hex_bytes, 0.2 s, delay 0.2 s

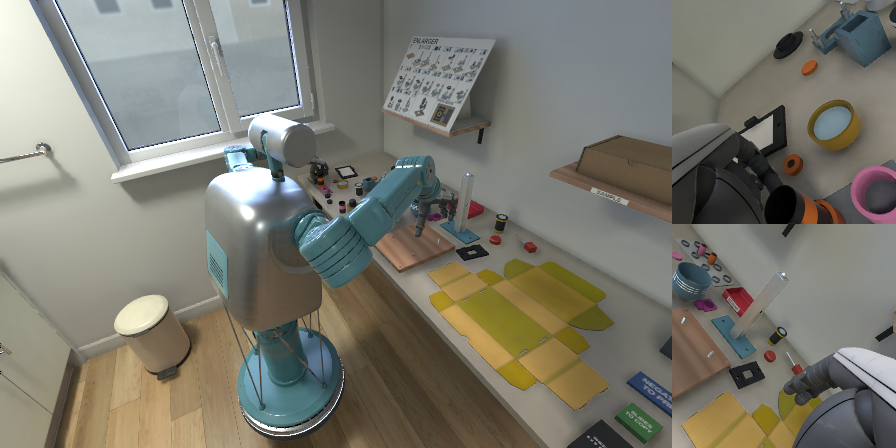R 217 499 692, 0 100 0, 80 0 60, 96, tips 15 -12 123, 21 106 124, 4 106 125. L -146 725 1485, 0 100 0, -79 0 -61, 16, tips 17 -25 107, 17 -67 108, 7 -45 62. Base. Camera 1541, -5 57 82, 100 9 0

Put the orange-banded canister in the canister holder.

8008008008008008000008008008008008008008008008008077FB84A800800800FEC800800800800800800800800800800800800
